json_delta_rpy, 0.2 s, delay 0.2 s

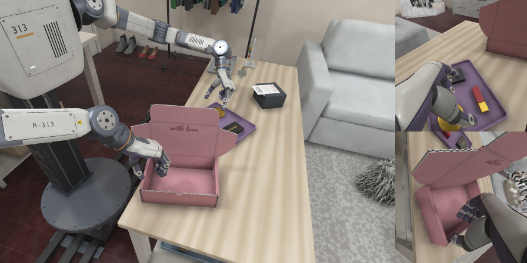R 517 -77 108, 17 -18 -97, 53 85 -7, 34, tips 15 22 124, 21 71 126, 4 71 125, -12 72 122, -28 74 109. L 538 357 97, -22 -48 -85, -91 41 0, 60, tips 15 4 124, 16 -97 125, 6 -44 74, -10 -40 66, -22 -39 59. Base. Camera 786 -385 638, -29 68 -68, 90 44 6

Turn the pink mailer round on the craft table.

{"right": {"position": {"x": 7.8, "y": -2.3, "z": 0.3}, "rotation": {"roll": 0.7, "pitch": 1.7, "yaw": 7.7}}}
